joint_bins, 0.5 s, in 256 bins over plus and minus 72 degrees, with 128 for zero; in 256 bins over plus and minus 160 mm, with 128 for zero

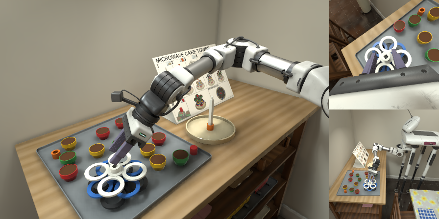R joints 16 97 -90 117 -113 54 47, 618 434 125, 28 61 -74, 91 -42 0, 42. Torso joints 634. Base. Camera 179 615 482, 69 -56 -46, -65 -76 -4

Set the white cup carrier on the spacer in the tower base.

127 128 127 128 127 128 129 98 127 128 128 128
